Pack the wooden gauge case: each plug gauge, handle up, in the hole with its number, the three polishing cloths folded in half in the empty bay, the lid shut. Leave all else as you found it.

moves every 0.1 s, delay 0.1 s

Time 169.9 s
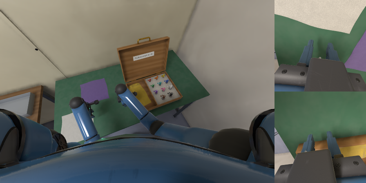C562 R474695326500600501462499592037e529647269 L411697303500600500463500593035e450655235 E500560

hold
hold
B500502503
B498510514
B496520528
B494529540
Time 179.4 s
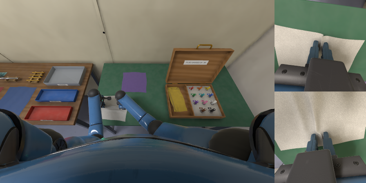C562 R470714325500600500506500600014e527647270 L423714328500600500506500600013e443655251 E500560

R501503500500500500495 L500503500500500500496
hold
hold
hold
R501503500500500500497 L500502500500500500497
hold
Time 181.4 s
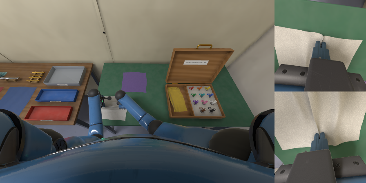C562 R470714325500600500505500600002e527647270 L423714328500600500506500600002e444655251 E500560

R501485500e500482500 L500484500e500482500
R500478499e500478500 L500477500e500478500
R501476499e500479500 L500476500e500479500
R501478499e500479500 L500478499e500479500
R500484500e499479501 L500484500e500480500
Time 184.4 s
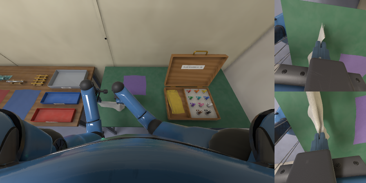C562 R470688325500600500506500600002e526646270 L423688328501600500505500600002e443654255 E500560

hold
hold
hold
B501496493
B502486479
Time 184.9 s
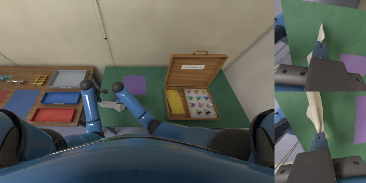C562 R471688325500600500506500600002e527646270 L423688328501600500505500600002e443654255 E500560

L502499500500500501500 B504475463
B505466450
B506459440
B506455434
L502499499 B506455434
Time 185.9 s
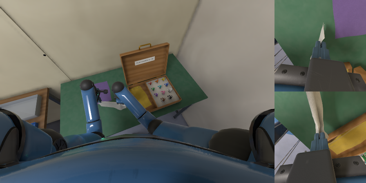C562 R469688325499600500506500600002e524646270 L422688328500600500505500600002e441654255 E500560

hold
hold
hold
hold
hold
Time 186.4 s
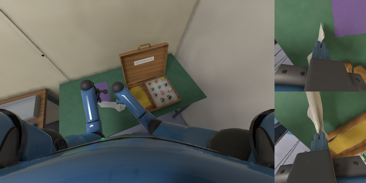C562 R470688325500600500506500600002e526646270 L423688328500600500505500600002e443654255 E500560

hold
hold
hold
hold
hold
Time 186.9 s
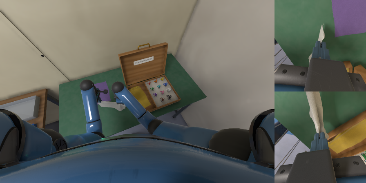C562 R470688325500600500506500600002e526646270 L423688328500600500505500600002e443654255 E500560

hold
hold
hold
hold
hold
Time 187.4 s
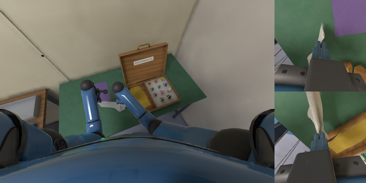C562 R470688325500600500506500600002e526646270 L423688328500600500505500600002e442654255 E500560

hold
hold
hold
hold
hold
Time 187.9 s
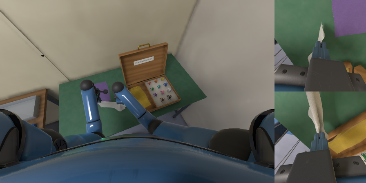C562 R470688325500600500506500600002e526646270 L423688328500600500505500600002e443654255 E500560

hold
hold
hold
hold
hold
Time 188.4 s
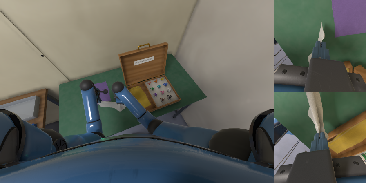C562 R470688325500600500506500600002e526646270 L423688328500600500505500600002e443654255 E500560

hold
R504499500501502500500 L504499503501502500500
R508498500502504500500 L508499506502504500500
R512498500503506500500 L513498510503507500500
R516497500504508499500 L518497514504509499500
R520496500504510498500 L523496518505510499500
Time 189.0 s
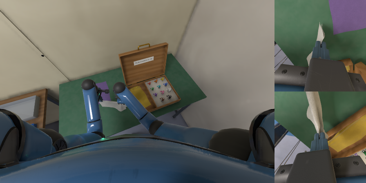C562 R474688325500600504513496599002e530648267 L427688331501600503513497599002e443654256 E500560

R522496501505512498500 L526496519506512499500
R522497501506513498500 L527496519506513498500
R521496500506512498500 L527496520506512498500
R520496500506512498500 L527496520506512498500
R520496501505512498500 L528496519506513497500
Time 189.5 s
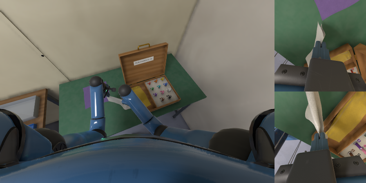C562 R487685326506599515537484592002e536651262 L443685344506599514537485592002e445653260 E500560

R520497502505513497500 L528496519505513497500
R519497501505513497500 L529497520505512497500
R519498501504513497500 L529497520505512497500
R519498501503513497500 L529497519504513497500
R518498502504513497500 L530498518504513497500
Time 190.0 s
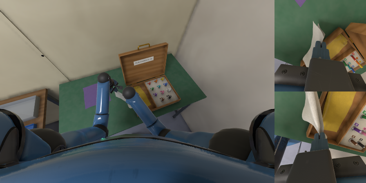C562 R497684327514597520557475578002e540652259 L459684354515597520557475578002e447651267 E500560

R517498502504513496500 L531498519504513497500
R517498502503513496500 L531498518504513497500
R516498503503512496500 L531497518504513496500
R516498503503512496500 L531498517503513496500
R516498503503513496500 L532498516503513496500
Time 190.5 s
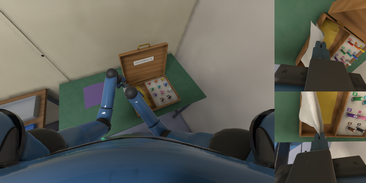C562 R507683328526594522572466560002e541653258 L476683365526594521572467560002e451648276 E500560

R516499504503513496500 L532498516503512496500
R517500506502512496500 L532498516503512496500
R519500507502510497500 L532498515502510497500
R522499508502507498500 L532498514502507497500
R524498508501505498500 L532499513501505498500
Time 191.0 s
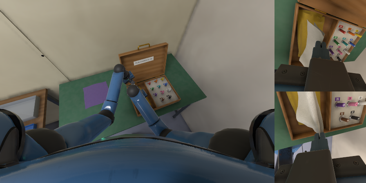C562 R515683332535592520580460544002e542653259 L493682373535592519580460545002e456643286 E500560

R526498509500504498500 L532499513501504499500
R528499510500503499500 L532499513501503499500
R528500510500503499500 L531499513501503499500
R528500510500503499500 L531499513501503499500
R527500510501503499500 L531499512501502499500
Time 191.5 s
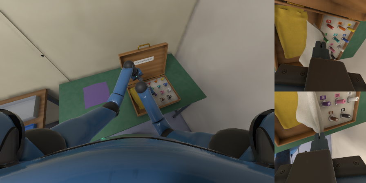C562 R532682338538591517582458538002e545653260 L512682381539591517582458538002e464635295 E500560

R524499509501503499500 L528499511501502499500
R521499508500502499500 L524499510501502499500
R516500506 L518499508
R511500504500501499500 L512499505501501500500
L505499502
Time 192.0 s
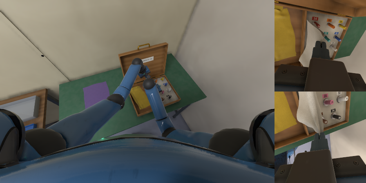C562 R542682342540590517583457535002e546653261 L524682386540590517583456535002e470628302 E500560

R501499500
hold
hold
hold
hold
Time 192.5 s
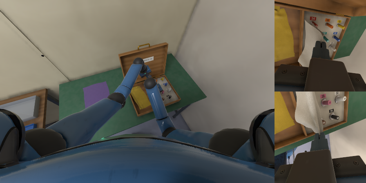C562 R542682342540590517583456535002e547653261 L524682386540590517583456535002e471628302 E500560

hold
hold
L500499500
hold
hold
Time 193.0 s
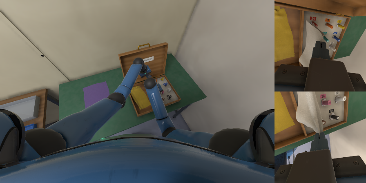C562 R542682342540590517583456535002e547653261 L524682386540590517583456535002e471627302 E500560

hold
hold
hold
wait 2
R500502500 L500502500
R501505500 L500505500
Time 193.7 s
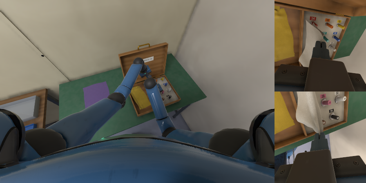C562 R542682342540590517583456535002e547653261 L524683386540590517583456535002e471627302 E500560

R501508500 L501508501
R501510500 L501510501
R500512499 L500511501500500500500
R499513499 L499512500
R496512498 L496511499
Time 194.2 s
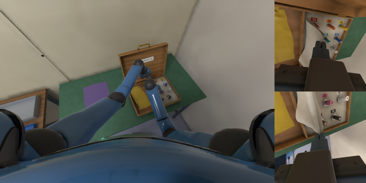C562 R543688342540590517583456535002e547653260 L525688386540590516583456535002e471626303 E500560

R493510496500501500500 L492510497
R490507495 L489507496
R488506495 L487506496
R487506494 L487506495
R487506494 L487506495
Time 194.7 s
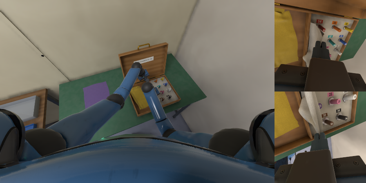C562 R537693340541590517583456534002e546653259 L519693384540590517583456535002e468631300 E500560

R487507494 L487507495
R487507494 L487507495
R488507494500500501500 L487507495
R488507494 L488507495500500501500
R489508495499500501500 L489508496
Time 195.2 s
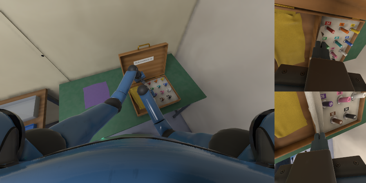C562 R530697337540590517584457534002e545653258 L512697381540590516583457535002e464635296 E500560

R489509495499500501500 L489509496499500502500
R489510495499500502500 L489510496
R490510495 L489510496500500502500
R490510495499500502500 L489509496500500502500
R489510495 L489509496
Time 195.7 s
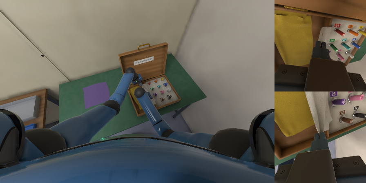C562 R524702335537592516585460535002e544653258 L506702378537592515585460535002e462637294 E500560

R489510495499501502500 L489510496499500502500
R489510495 L489510496
R490510495499500502500 L489509496500500502500
R490510496 L489510496500500502500
R490510495499500502500 L490510496499500502500
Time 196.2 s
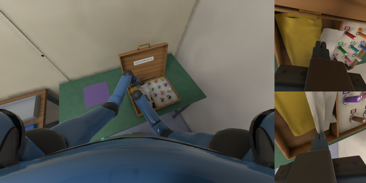C562 R519707333535593514586462535002e543653258 L501707376535593514586463536002e460639292 E500560

R490510495499500502500 L490510496
R490510495499500502500 L490510496500500502500
R490510496499500502500 L489511496500500502500
R490510496499500502500 L489511496499500502500
R490511495499501503500 L490510497499500503500
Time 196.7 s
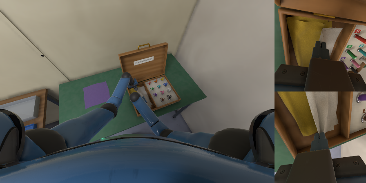C562 R513714330531594513587466536002e542653259 L494714374531594512587466536002e458639291 E500560

R490511495499500503500 L490510497499500503500
R491510496498500503500 L491510496499500503500
R492510496498500503500 L491509497500500503500
R493509496499500502500 L492508498500500502500
R494506497499500502500 L494506498499500502500
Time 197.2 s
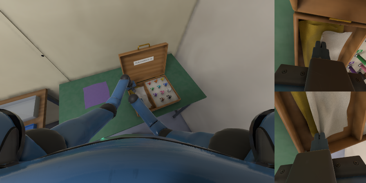C562 R508719328527596511588471536002e541653259 L490719372527596511588471537002e457640291 E500560

R496504498 L496504499
R498502499
hold
hold
hold
R501500499500500499500 L501500500501500499500
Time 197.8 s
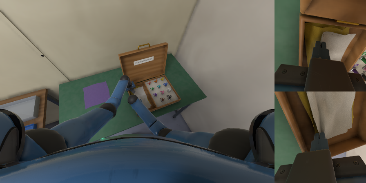C562 R506721328526596511589472537002e541652259 L489721371526596510589472537002e457639291 E500560

R501501500501500498500 L501500501502500498500
R502501500501501496500 L502501501502500496500
R502501500502501495500 L503501502502500495500
R502501501502500495500 L503501502502500495500
R502502500502500495500 L503501501503500495500
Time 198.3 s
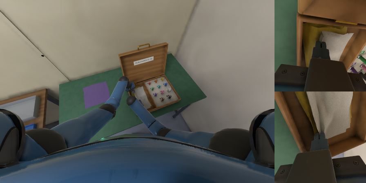C562 R507722328533593514586464535002e539652260 L490721372533593513586464536002e456640290 E500560

R502502500502500495500 L503502501503500495500
R502501500501500495500 L503502501502500495500
R502501500501500496500 L503501502502500496500
R501501500501500497500 L502500501502500497500
L501500500
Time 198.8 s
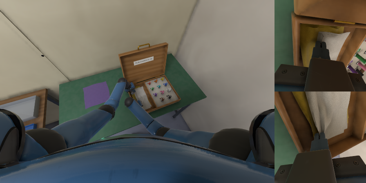C562 R508723328539590516584457534002e537652261 L491722372540590517584457534002e455641289 E500560

R500499499500501499500
hold
R501500500
R501500500500500500516 L500500501500500500516
hold
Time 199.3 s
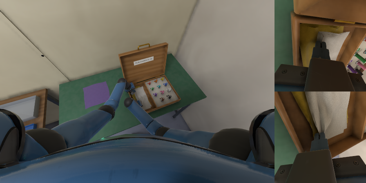C562 R508722328540590517583457534002e537652261 L492723373540590517583457534002e455641289 E500560

hold
L500499500
hold
hold
hold
hold
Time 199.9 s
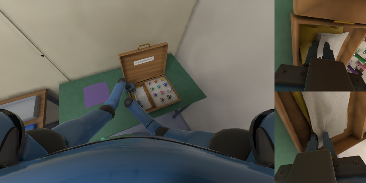C562 R508722328540590516583457534018e537652261 L492722373540590517583457534018e455641289 E500560

hold
hold
R501500500
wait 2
R498494499500500501500 L498494499500500501500
R496488498499499502500 L496488498499500502500
R495482498498498504500 L494482497498499503500
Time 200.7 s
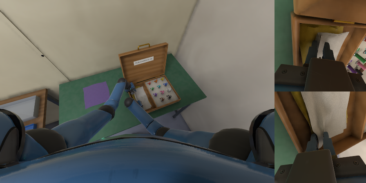C562 R508721328539591516584458534018e538652260 L491721372539591517584458534018e454642288 E500560

R494477497497498506504 L492477495497497506504
R492475497496495508500 L491475493496494509500
R492476497495491510507 L489476492495492510507
R495479498494490510500 L488479490494490510500
R498483499495489509503 L488482488494489510503
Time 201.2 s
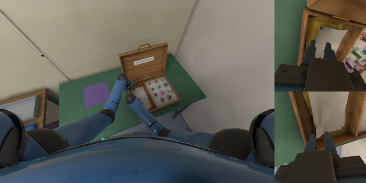C562 R504707327522597512584475548025e542653258 L485707368523597513584474548025e455644283 E500560

R500489500496487506500 L487489485495487507500
R502494500496485503500 L487495483496485503503
R503497500497484502500 L486497481497484502500
R504498500497484502505 L486498480497484502500
R504498500497484501500 L486498480497484502500
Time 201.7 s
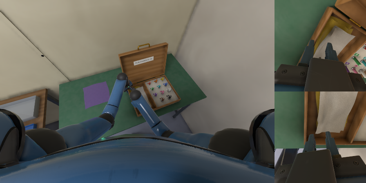C562 R505704327512599509569485571033e544654256 L478703359512599510569485571031e454648275 E500560

R505497501497484501503 L487498481497484501505
R506497501497484501500 L487498481497484501500
R505498501497484502503 L487499481497484502503
R505498501497484502500 L487499481497484502500
R505498501498484502503 L486498481497484502503
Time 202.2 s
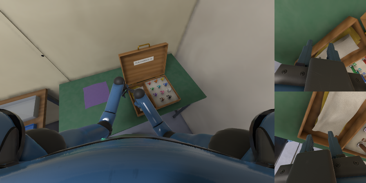C562 R508702327506600507543491590039e546654256 L470703348506600508544490590039e451652265 E500560

R505498501498484502500 L486498480497484502500
R506498500497484501503 L487498480497484502503
R506498500497484501500 L487498481497484502500
R505498501497485501500 L487498481497484501500
R505498501498486501500 L488498482497486501500
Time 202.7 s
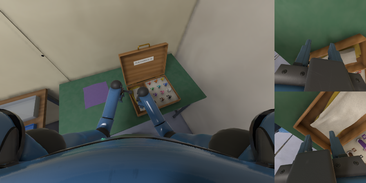C562 R510702328502600503517497598045e547654256 L464701338502600504517496598045e449654257 E500560

R504498500498488502503 L490498485497488501503
R503498500498491501500 L492499489498491501500
R503499500499494500500 L495499492499494501500
R501500500500497500500 L498500496499497501500
R500500500500499500500 L499500499
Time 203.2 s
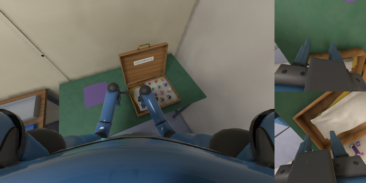C562 R512701328500600500499500600048e547654256 L460701332500600501499499600048e448654253 E500560

hold
hold
B500500501
B502506509
B504518524
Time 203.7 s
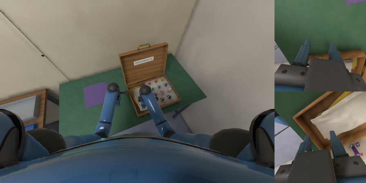C562 R512701328500600500499500600048e546654257 L459701332499600500499500600048e447654254 E500560

B506530539
B507540552
B509547562
B509550567
B508548565
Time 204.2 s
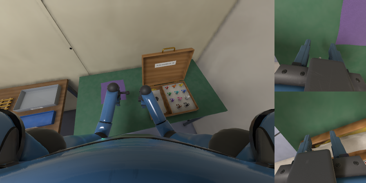C562 R513701327501600500499500600048e552654253 L460701331500600500499500600048e453654253 E500560

B507543559
B507536550
B505526537
L504499499 B503514520
hold
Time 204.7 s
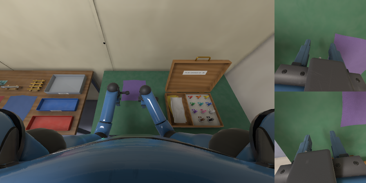C562 R513701328501600500499500600048e549654257 L460701332500600500499500600048e450654253 E500560

hold
hold
hold
R498499500
hold
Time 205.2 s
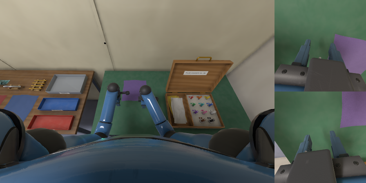C562 R512701328500600500499500600048e546654257 L459701332499600500499500600048e447654254 E500560

hold
hold
hold
hold
R501500507 L502500506
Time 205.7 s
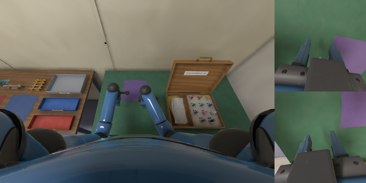C562 R512701328500600500499500600048e547654257 L459701332500600500499500600048e448654253 E500560

R500501515 L502501514
R501502525 L503502523
R502502533 L505502530
R503502540 L507502537
R504503544 L509502541
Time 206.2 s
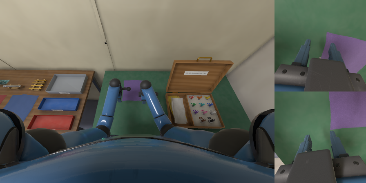C562 R513702343500600500499500600048e543650269 L462702345500600500499500600048e450651267 E500560

R505503545 L509502543
R504502545 L508502542
R503502546 L508502541
R503502545 L508502541
R503502541 L507502538
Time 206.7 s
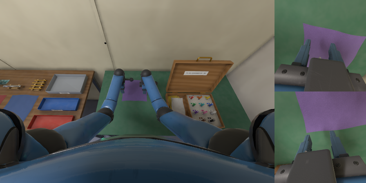C562 R515704368500600500499500600048e539639292 L466704369500600499499501600048e454641290 E500560

R503502535 L507502532
R502501526 L505501524
R501500517 L503500516
R501499508 L502499507
hold
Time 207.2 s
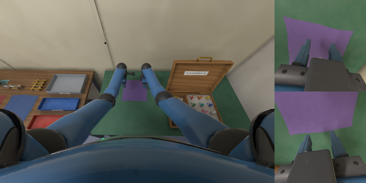C562 R516705381500600500499500600048e536627305 L468705380500600500499500600048e456630303 E500560

L500499499
hold
R500500500500500501500
hold
R500502501 L500502500
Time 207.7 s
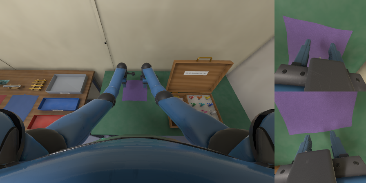C562 R516705381499600500499500600048e537627306 L468705380500600500499500600048e456630303 E500560

R500508500e499508501 L500508500e500508500
R500515499e500518500 L500516500e500517500
R500522499e499521500 L500523500e500521500
R499526501e499518502 L500525500e500519501
R500524500e499518502 L500523500e500520501
